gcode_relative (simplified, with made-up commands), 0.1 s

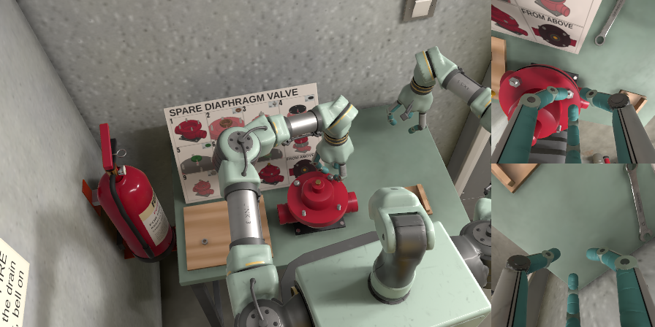R 581 -381 109, 5 10 -99, 98 18 6, 47, tips 0 -31 147, 27 16 146, -27 16 147. L 476 -107 143, 0 0 -100, 59 -81 0, 24, tips 0 20 147, 17 -9 146, -18 -10 147. Camera -220 238 1307, 57 -9 -82, -29 -95 -10

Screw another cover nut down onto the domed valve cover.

T1 G91 G1 X0.0 Y0.0 Z0.0 A0.0 B0.0 C0.0 S47.2
T2 G91 G1 X1.8 Y10.3 Z17.9 A0.1 B0.1 C-0.5 S25.1
